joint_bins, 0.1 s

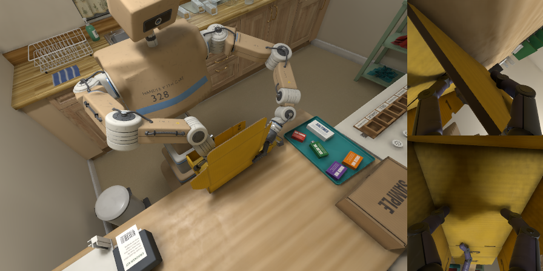R joints 100 -5 -117 80 -50 14 -2, 389 10 868, -1 23 -97, -100 -1 1, 92, tips 0 -54 146, 0 54 147. L joints 67 48 -89 84 -29 31 -83, 448 148 886, 13 -86 -50, 79 -21 57, 57, tips 0 36 146, 0 -37 147. Torso joints 500. Base. Camera 717 -182 1609, -55 25 -80, 54 83 -12

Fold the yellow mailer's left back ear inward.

128 128 128 129 128 127 128 186 128 128 128 128 128 128 129 133 130 127 123 133 136 183 128 128 128 128 128 128 128 128 128 128
